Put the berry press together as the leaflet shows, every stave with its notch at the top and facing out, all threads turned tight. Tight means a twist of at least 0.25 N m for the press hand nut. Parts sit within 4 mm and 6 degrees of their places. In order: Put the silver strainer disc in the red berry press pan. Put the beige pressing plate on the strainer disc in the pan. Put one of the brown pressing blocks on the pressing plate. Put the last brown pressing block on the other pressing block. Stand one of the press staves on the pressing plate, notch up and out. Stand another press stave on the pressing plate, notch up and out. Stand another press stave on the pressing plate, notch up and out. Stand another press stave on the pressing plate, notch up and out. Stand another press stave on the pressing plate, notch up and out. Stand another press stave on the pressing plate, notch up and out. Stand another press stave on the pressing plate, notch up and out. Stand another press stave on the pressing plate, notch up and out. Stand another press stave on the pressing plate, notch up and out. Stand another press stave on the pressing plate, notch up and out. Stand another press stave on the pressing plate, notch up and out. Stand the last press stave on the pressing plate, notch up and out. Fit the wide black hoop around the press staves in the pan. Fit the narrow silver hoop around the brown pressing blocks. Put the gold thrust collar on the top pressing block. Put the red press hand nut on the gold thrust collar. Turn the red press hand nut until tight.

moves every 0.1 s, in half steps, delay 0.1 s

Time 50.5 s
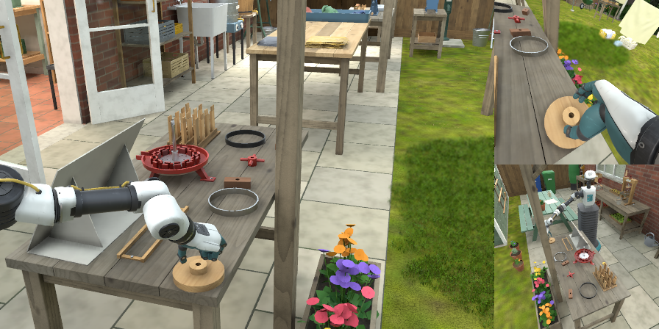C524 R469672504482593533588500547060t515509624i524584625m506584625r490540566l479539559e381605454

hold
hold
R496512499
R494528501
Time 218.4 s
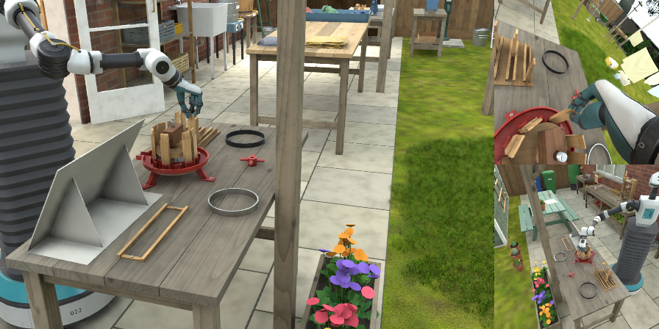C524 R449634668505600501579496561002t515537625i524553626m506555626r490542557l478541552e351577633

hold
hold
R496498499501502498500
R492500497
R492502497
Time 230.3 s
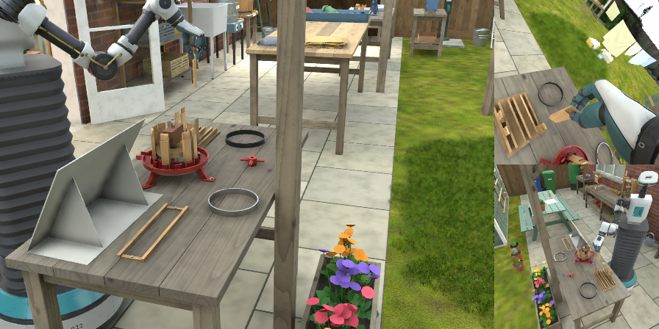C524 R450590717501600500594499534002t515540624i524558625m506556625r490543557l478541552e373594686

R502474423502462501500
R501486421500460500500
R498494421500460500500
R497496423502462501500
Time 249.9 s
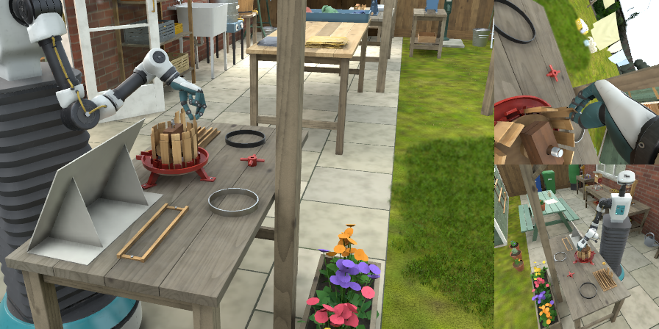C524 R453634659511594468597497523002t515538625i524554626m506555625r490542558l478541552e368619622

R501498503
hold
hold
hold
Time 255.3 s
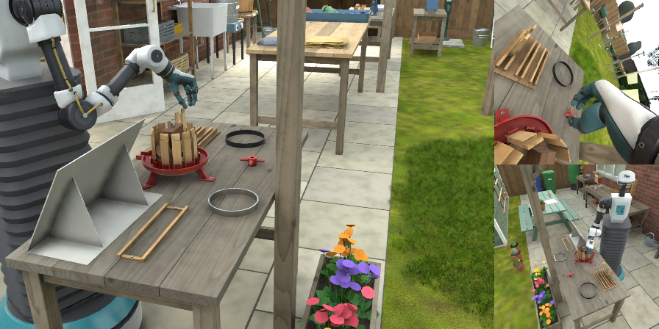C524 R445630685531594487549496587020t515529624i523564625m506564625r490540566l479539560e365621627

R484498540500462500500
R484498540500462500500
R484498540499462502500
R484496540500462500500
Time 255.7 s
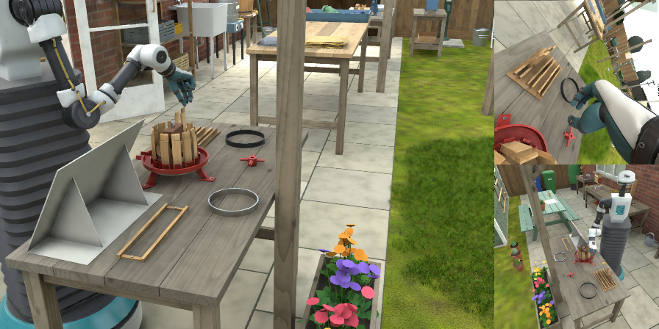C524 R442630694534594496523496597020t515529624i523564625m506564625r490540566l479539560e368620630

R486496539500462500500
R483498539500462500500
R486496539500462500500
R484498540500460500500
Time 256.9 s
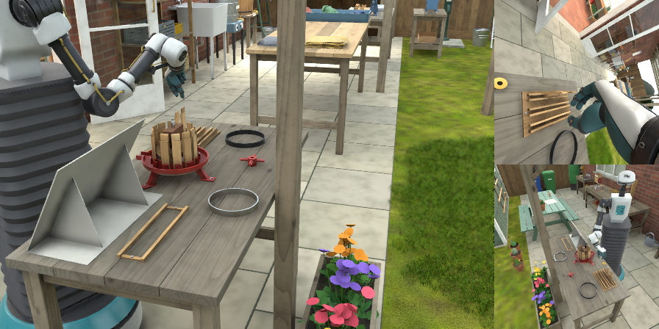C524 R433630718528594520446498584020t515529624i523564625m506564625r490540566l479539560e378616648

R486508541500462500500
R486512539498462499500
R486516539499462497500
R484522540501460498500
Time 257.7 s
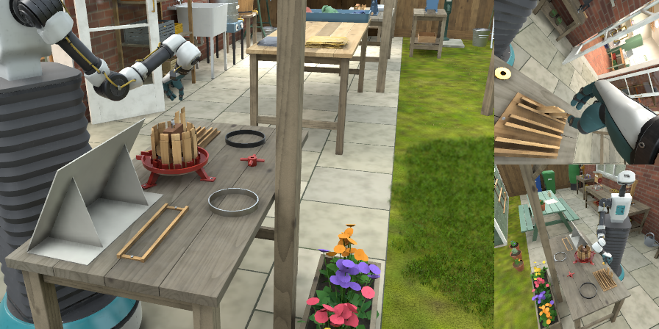C524 R427641736513594532408500539020t515529624i523564625m506564625r490540566l479539560e383605671

R491546516500484500500
R495524507
R496506502
hold
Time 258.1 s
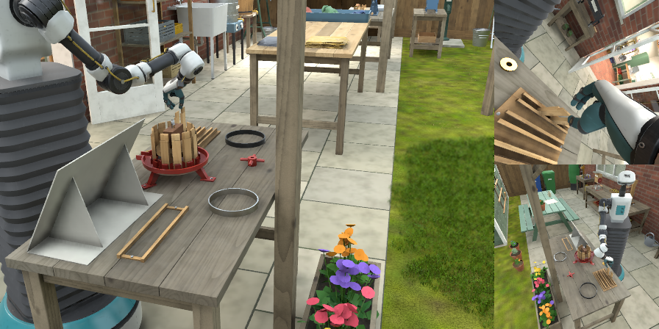C524 R426649740509594533404499529020t515529624i523564625m506564625r490540566l479539560e383603673

hold
hold
R497512501
R498526499498498499500
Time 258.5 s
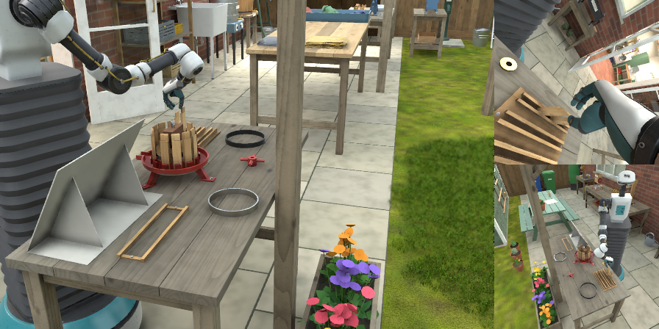C524 R426649740510594533404500529020t515529624i523564625m506564625r490540566l479539560e383603673

R498530499
R497524501
R496516499
hold
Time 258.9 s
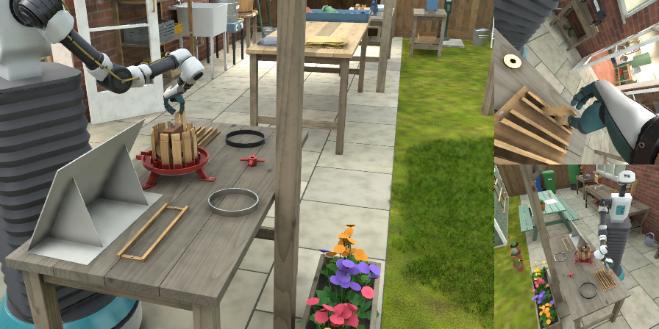C524 R426656740510594533404500528020t515529624i523564625m506564625r490540566l479539560e384603674

hold
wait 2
Rt500505500i500495500m500495500
hold
Rt500505500i500495500m500495500
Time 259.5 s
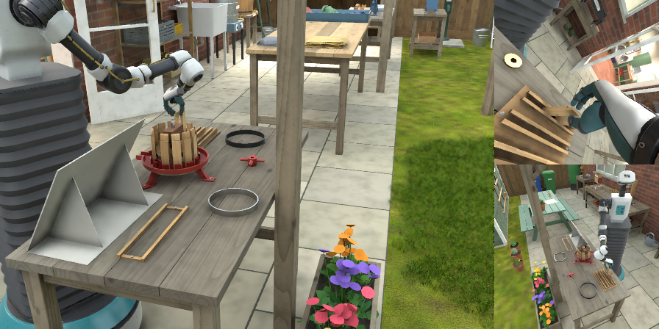C524 R426656740510594533404500528018t515530624i524564625m506563625r490540566l479539560e383603674

Rt500505500i500494500m500495500
Rt500505500i500495500m500495500
Ri500494500m500495500
Ri500494500m500495500
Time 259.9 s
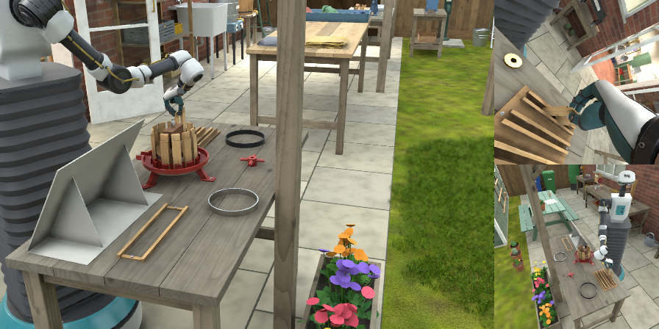C524 R426656740510594533404500528004t515537625i524556626m506556626r490540566l479539560e383603674

Rt500504499i500498499m500499499
Rt500509497i499497498m500498498r500501498l500500498
Rr500500497
Rt501510497i499496498m499495498l501500497
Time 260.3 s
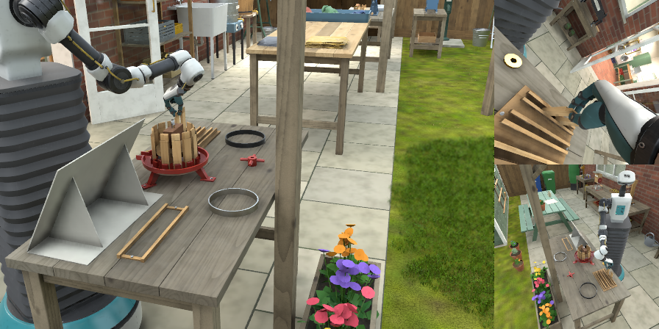C524 R426656740510594533404500528003t515537625i524554626m507555626r490540565l479539559e383603674

Ri499495498r500500497
Rr500500497l501501498
Ri499495499l500500498
R497492501r500500497l500500498
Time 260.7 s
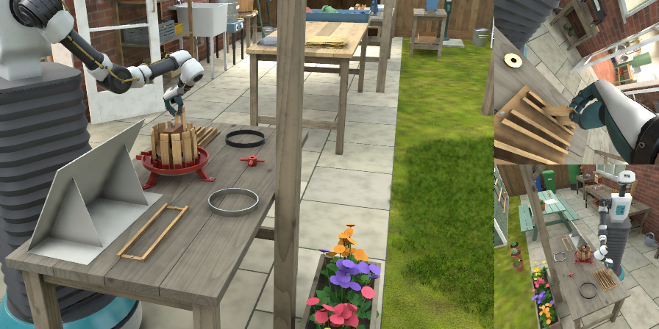C524 R426656740510594533404500528002t515538625i524555625m506555626r490540561l479540556e383603674

R497474501
R498450499500502500500r500501498l500501498
R499426494500504500500
R501414488500510500500
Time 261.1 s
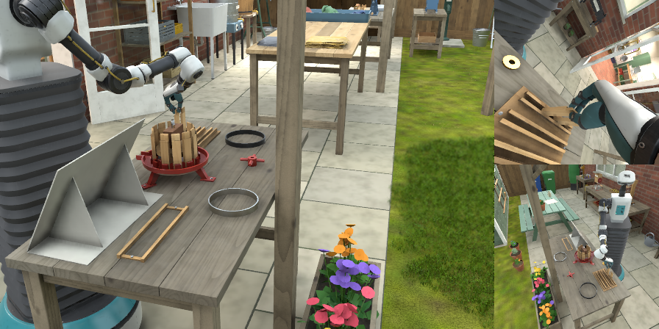C524 R426649740510594533404500529002t515538625i524554626m506555626r491540559l479540554e383604673

R504422473500520500500i499495498r499501499l500501499
R506440460502532501500
R510460454502536501500
R511472452502538501500
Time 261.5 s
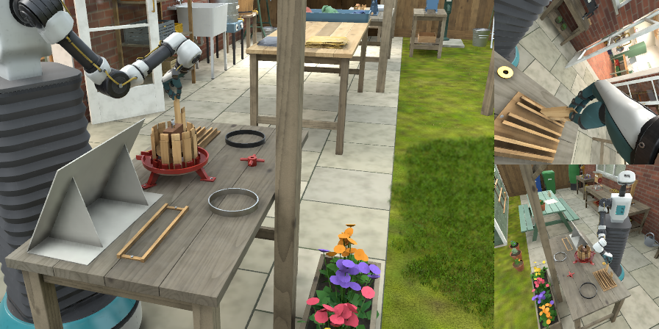C524 R428635733515594531411500545002t515538625i524554626m506555626r490541558l478541552e382608665

R510482454499538502500
R510490454499538502500
R509494455502538501500
R510496454502538501500
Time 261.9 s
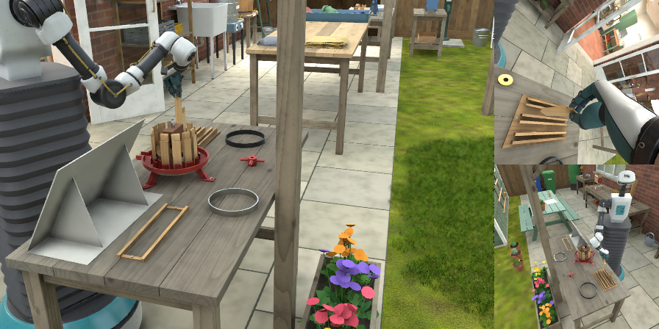C524 R431632723522594526426499567002t515538625i524554626m506555626r490541558l478541552e381614652

R510496454500538500500
R510496454500538500500
R509498455500538500500
R511498456500536500500
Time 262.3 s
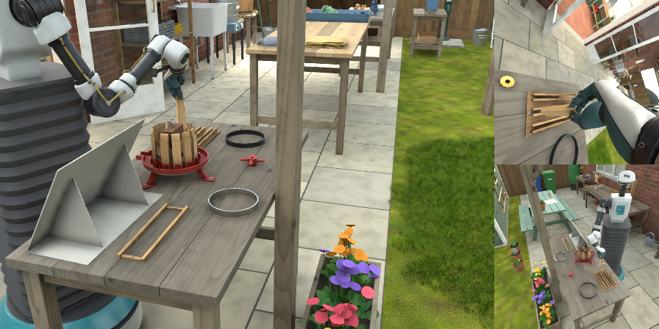C524 R434632713528594519447498585002t515538625i524554626m506555626r490541558l478541552e378617639

R512498455501538498500
R512498455503538499500
R509498455502538501500
R512498455500538500500
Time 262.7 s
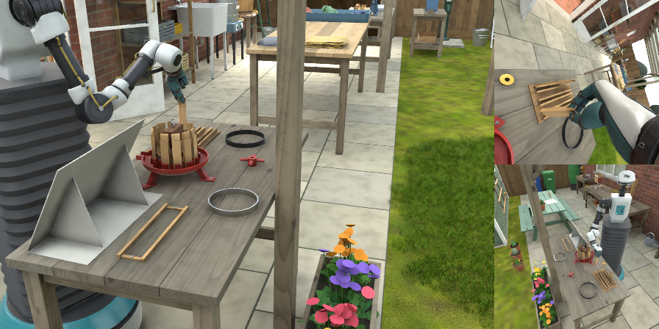C524 R436632705532594513469497595002t515538625i524554626m506555626r490541558l478541552e376618630

R512498455500536500500
R511498456500536500500
R511496456501538498500
R511498456501538498500
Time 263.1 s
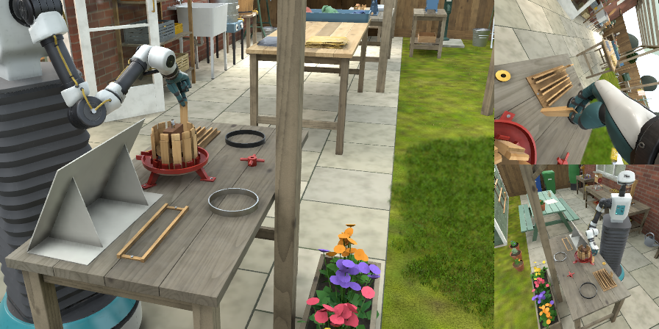C524 R439632695534594505495497600002t515538625i524554626m506555626r490541558l478541552e373617619

R512498455500538500500
R510498451500536500500
R499498441500526500500
R489500434500514500500
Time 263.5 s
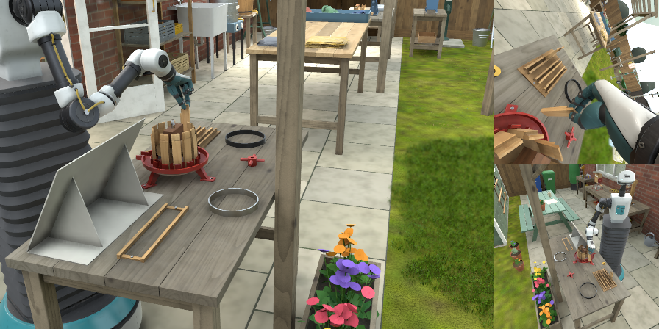C524 R442632683534594496525496597002t515538625i524554626m506555626r490541558l478541552e371614605

R485506444
R486512461
R491508482
hold
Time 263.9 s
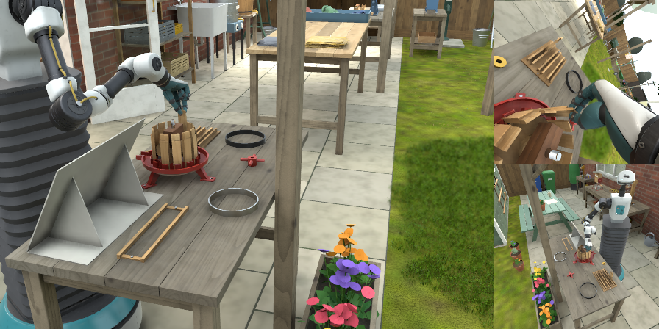C524 R439634671533594494529496596002t515538625i524554626m506555626r490541558l478541552e372604588

hold
hold
hold
hold
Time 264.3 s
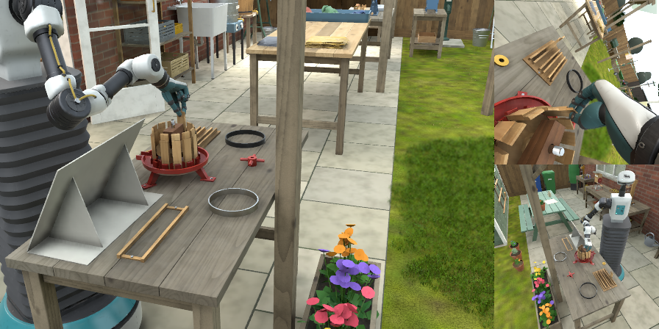C524 R439634672534594494529496596002t515538625i524554626m506555626r490541558l478541552e373604588

Rt502509497i498494498r500501500
R501498503498502499500
R503498507496502499500
R502498511493500500500
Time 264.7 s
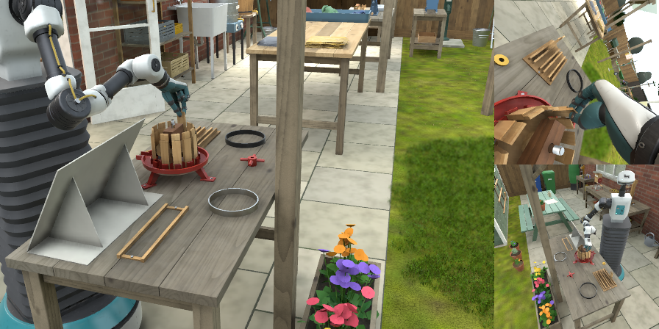C524 R440634671534594493529496596002t515537625i523554626m506554625r490542558l478541552e372606590

R501500513493500500500
R500502510
hold
R499498502498500499500
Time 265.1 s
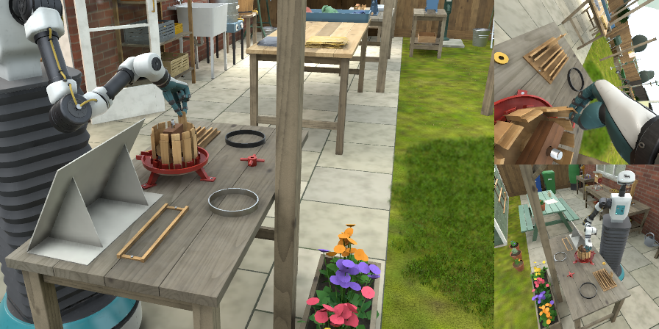C524 R440635673534594490529500596002t515537625i523554626m506554625r490542558l478541552e370610595

hold
hold
hold
hold
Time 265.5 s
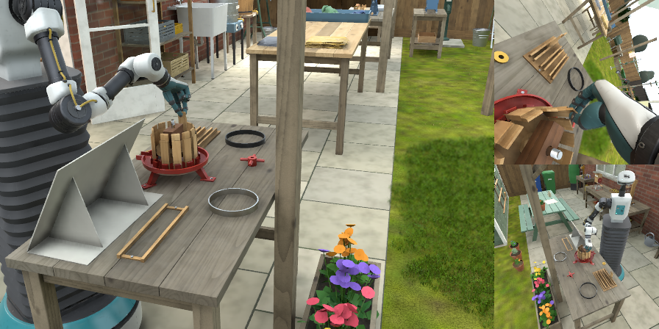C524 R440635673534593489529500596002t515537625i523554626m506554625r490542558l478541552e370610596

hold
hold
R499500504
hold
hold
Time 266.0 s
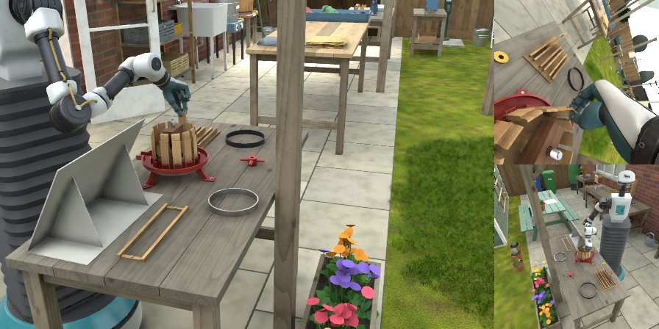C524 R440635673534593490529500596002t515537625i523554626m506554625r490542558l478541552e370611596

hold
R498498499501498503500
R496500495502496504500
R496504495
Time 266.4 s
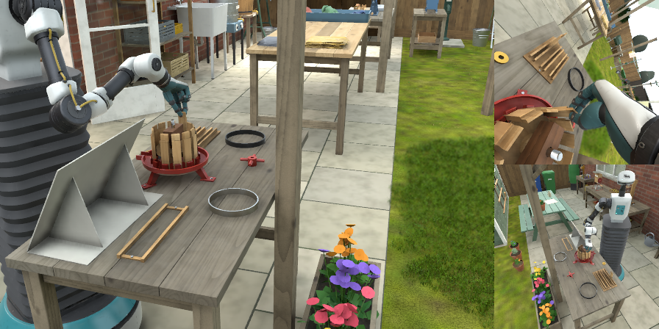C524 R440635673533594490528500596002t515537625i523554626m506554625r490542558l478541552e371608593

R498508499
R499508502
R499508504
R498512503
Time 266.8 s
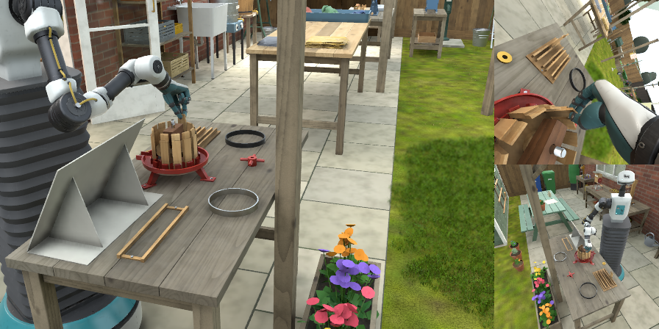C524 R440637672533594491528500596002t515537625i523554626m506554625r490542558l478541552e371608593

R498518503
R499526502
R501528503
R499518502
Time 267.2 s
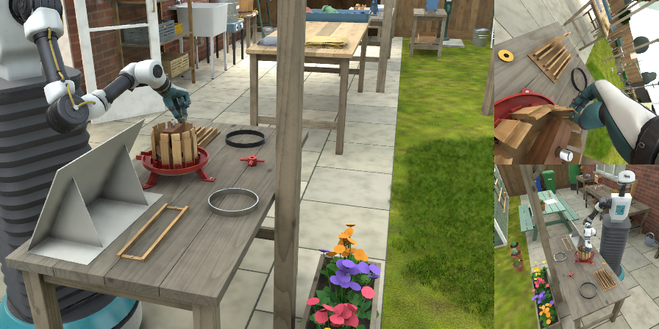C524 R440642672533594491528500596002t515537625i523554626m506554625r490542558l478541552e367611595

hold
R499500502
hold
Rt501507498i499496498m500497499
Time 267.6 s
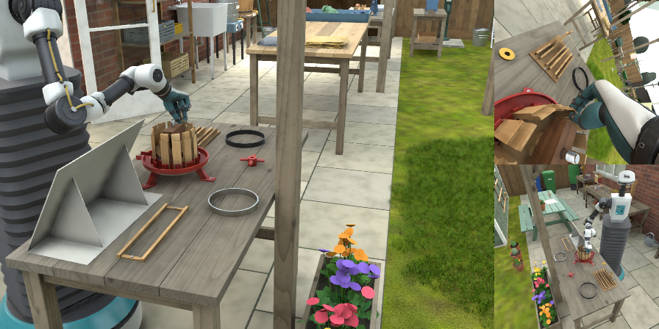C524 R440643672533594491528499596002t515537624i523554626m506554625r490542558l478541552e367611595

R499500504t500502500i500499500m500499500
Rt500499500i500501500m500501500
R499498504t500497500i500503500m500503500
R501494506t500495500i500506500m500505500
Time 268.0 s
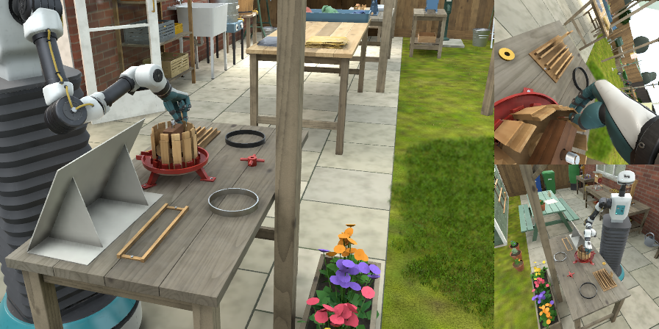C524 R440643672533594491528500596005t515535625i523555626m506556626r490542558l478541552e367611596

R501476506t500494500i500508500m500507500r500498503l500499502
R499454504t500497500i500506500m500505500r500497504l500498505
R500428507i500502500r500499507
R500414507r500500505l500500503
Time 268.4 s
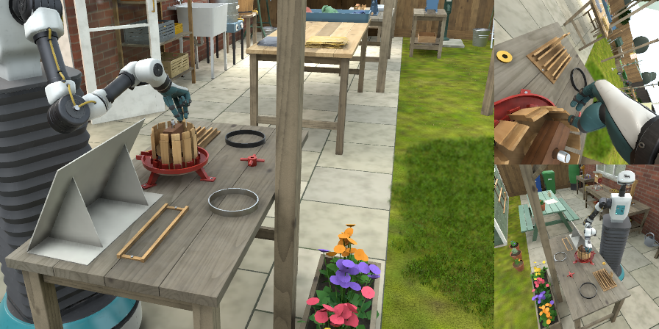C524 R440637673533594491528500596016t515531625i523562626m506562626r490540561l478540556e369610595

R500422507l501500502
R499442504r500500502
R498468503t500501500l501499502
R498488503
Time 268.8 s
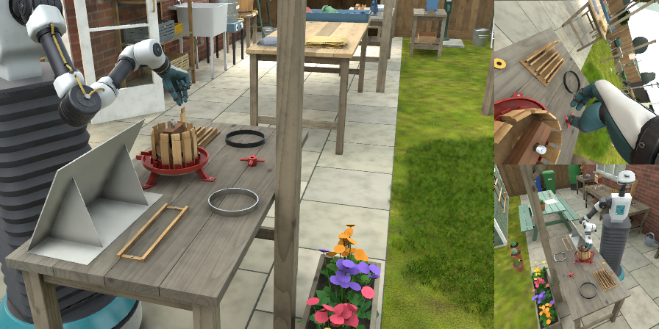C524 R440623673533594491528500596016t515531625i523562626m506562626r490540566l479539559e381602590

hold
hold
hold
B503501503
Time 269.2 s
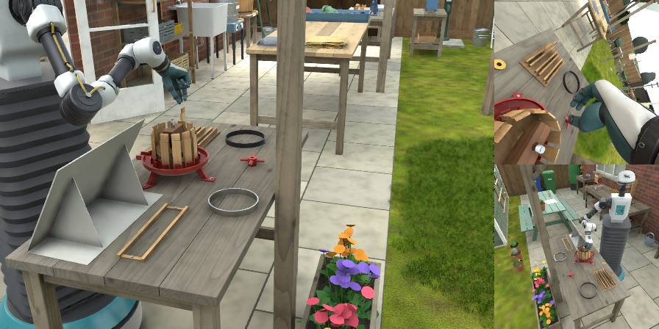C524 R440623673533594491528500596015t515532625i523562626m506562626r490540566l479539559e381601590

B509503511
R501498506 B518505520
B526507529
B533509536
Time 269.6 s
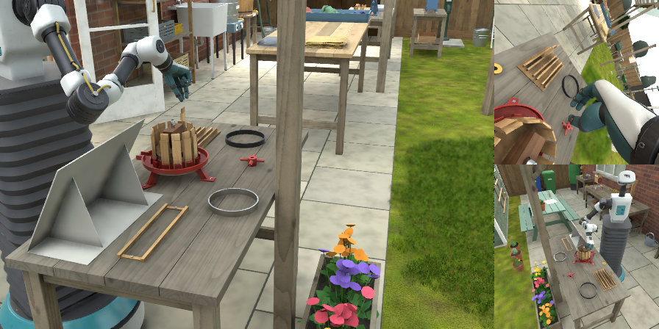C524 R443622685533594493522499597015t515532625i523562626m506562626r490540566l479539559e388602600

B538512543
B543514549
B547515554
B550515556
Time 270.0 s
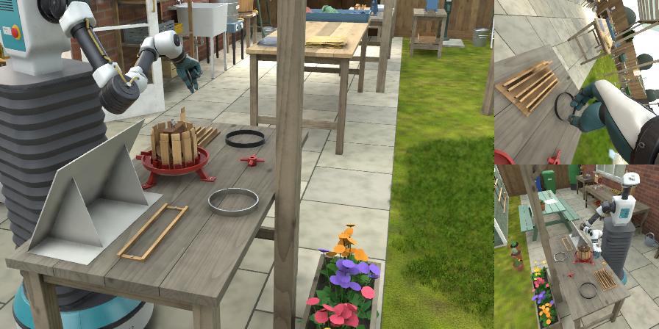C524 R448622720534594498509499600015t515532625i523562626m506562626r490540566l479539559e405602628

B551516557
B550516557
B548516556
B545514552
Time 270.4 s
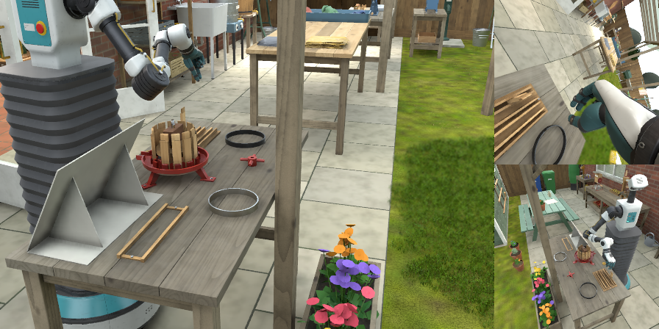C524 R447623763534594503492500600015t515532625i523562626m506562626r490540566l479539559e421602663

B542513547
B537511542
B530509534
B523507526
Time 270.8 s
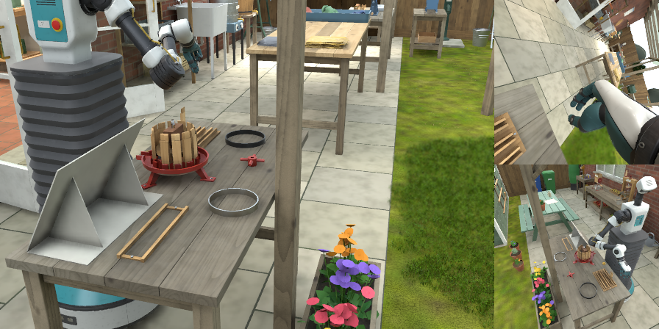C524 R441623794533594507479500598015t515532625i523562626m506562626r490540566l479539559e428601692

B516504518
B508502509
hold
hold
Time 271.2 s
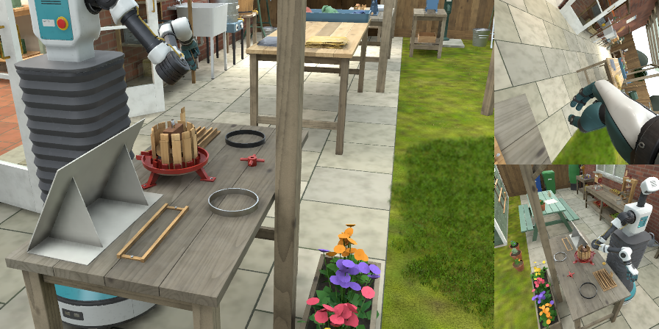C524 R439623802533594508476500597015t515532625i523562626m506562626r490540566l479539559e430600699

hold
hold
hold
R505504503498494503500
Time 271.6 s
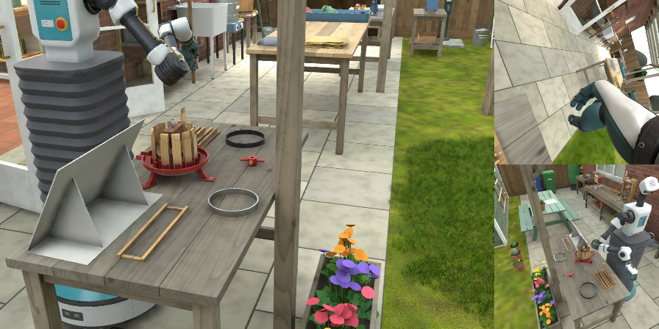C524 R439622801533594509476500597015t515532625i523562626m506562626r490540566l479539559e430601699

R513510499496486509500
R521516495493478514500
R525518493492472519500
R527520492491470520500
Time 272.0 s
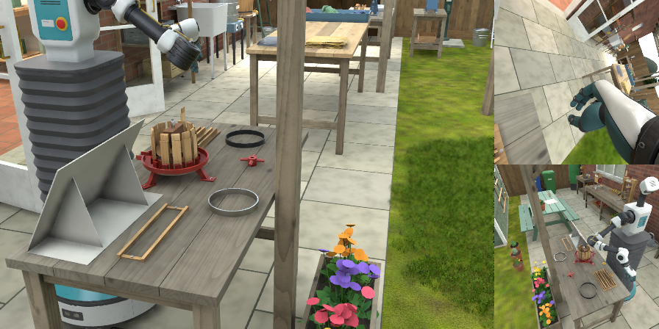C524 R443626800523597508462501592015t515532625i523562626m506562626r490540566l479539559e447578695

R527520492491470520500
R525520488489470519500
R522520481489468519500
R513522470486468520500
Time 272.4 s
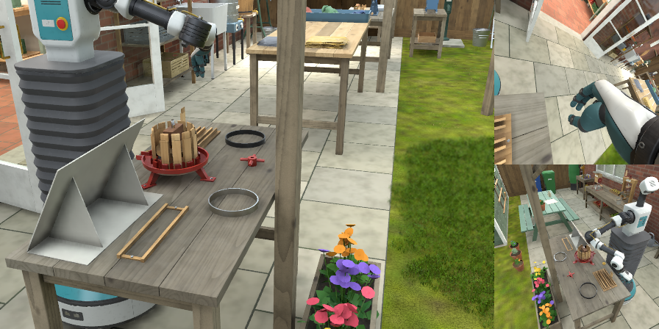C524 R448631797508600504442501582015t515532625i523562626m506562626r490540566l479539559e453568699

R503522461486468520500
R493522449485466519500
R487522440484466516500
R478522434481468514500
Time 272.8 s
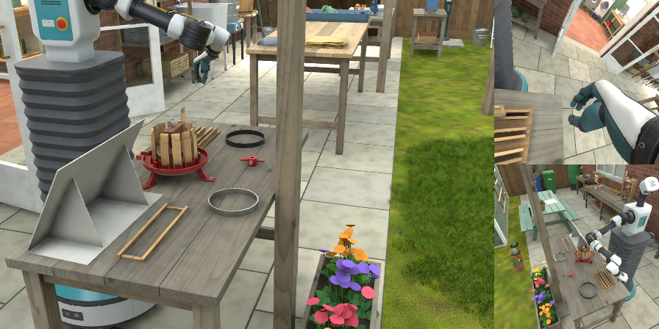C524 R448636786495600494425500566015t515532625i523562626m506562626r490540566l479539559e452571700

R469522428479468512500
R460522424479468512500
R455524421480468511500
R448524416479468510500
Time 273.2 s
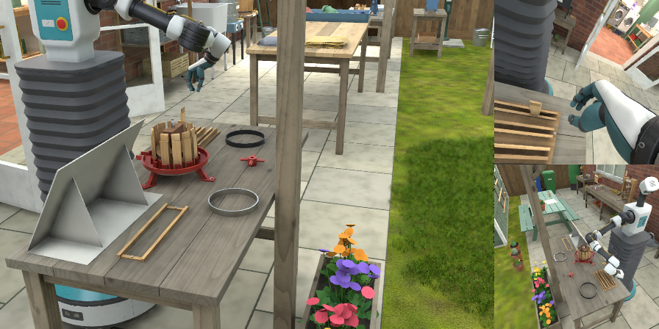C524 R440641770489597478411501547015t515532625i523562626m506562626r490540566l479539559e451572698

R447524418479468510500
R458528437483476508500
R471532458488484507500
R485524480493492503500
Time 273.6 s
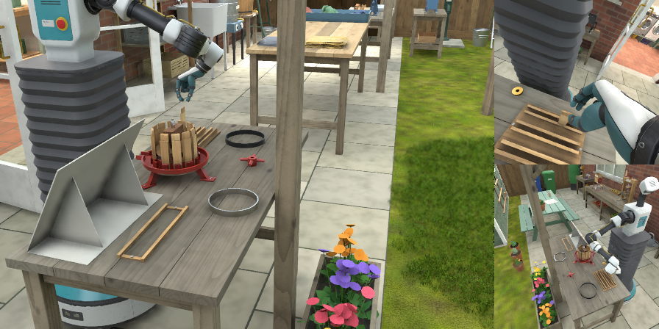C524 R432648756489593465405500530015t515532625i523562626m506562626r490540566l479539559e447579695

hold
hold
hold
hold
R498510503t500497500i500503500m500502500
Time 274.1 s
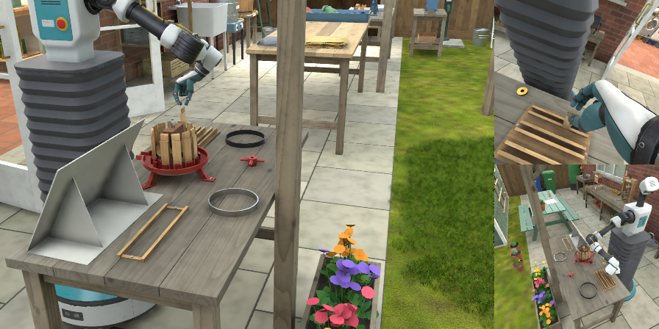C524 R431649755489593464404500529015t515532625i523562626m506562626r490540566l479539559e445581695

R497524505501502498500
R497530505
R498526503
R498514503500500500500
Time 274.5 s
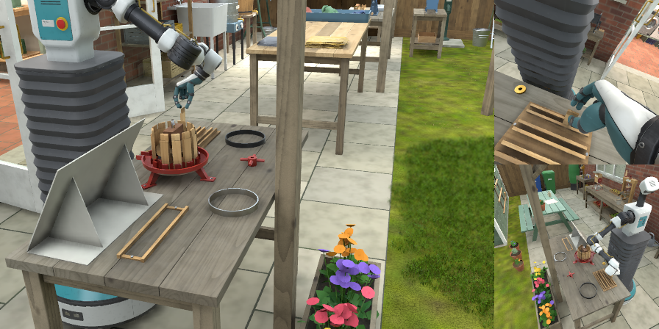C524 R431654755489593465404500530020t515529625i523564626m506564626r490540566l479539559e440588696

hold
hold
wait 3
R498498499
hold
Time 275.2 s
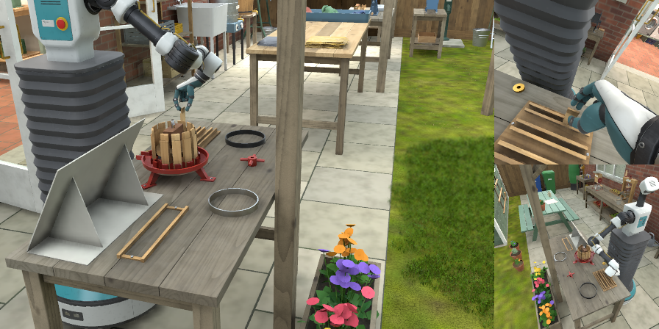C524 R431656756489593464404500530020t515529625i523565626m506564626r490540566l479539559e440589696

hold
hold
Rt500507500i500494500m500494500
R499496502
Rt500507500i500493500m500494500
